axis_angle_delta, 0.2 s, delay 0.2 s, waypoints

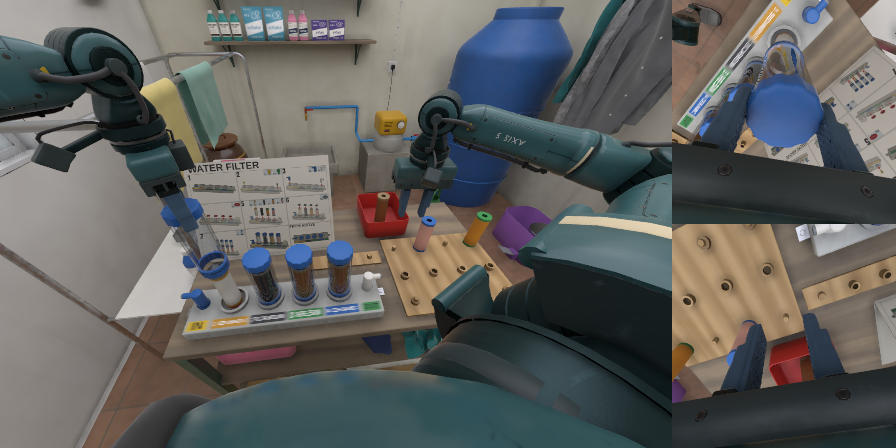R 331 -418 244, 0 1 -100, 57 82 1, 34. L 489 -3 323, 0 0 -100, 100 5 0, 57. Base. Head -35 42. Camera 98 -47 566, 61 -42 -67, -57 -82 0

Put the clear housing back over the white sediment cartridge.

right position: 0.0 0.1 0.0; rotation: -0.37 -0.38 -0.85 0.6
left position: -0.1 0.2 -1.9; rotation: 0.57 0.25 0.78 0.3; gripper: 4.7
base: 0.0 0.0 0.0
